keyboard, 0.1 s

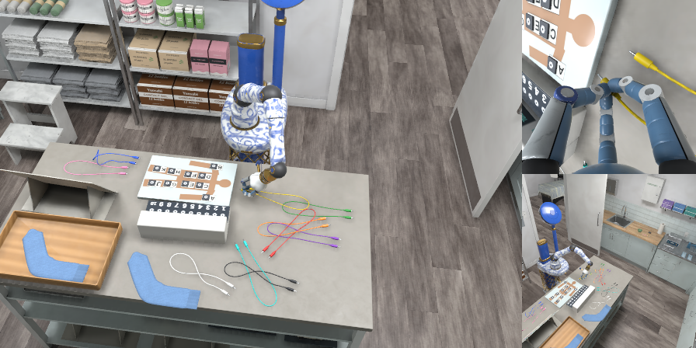R -47 1739 1375, -57 80 19, 75 60 -26, 0, tips 0 -5 142, 10 1 144, -10 1 145. Base. Camera 1796, 1 76 65, 100 -1 0

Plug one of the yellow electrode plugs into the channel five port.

> a7 r14 s4 k2 e3 l6 z18
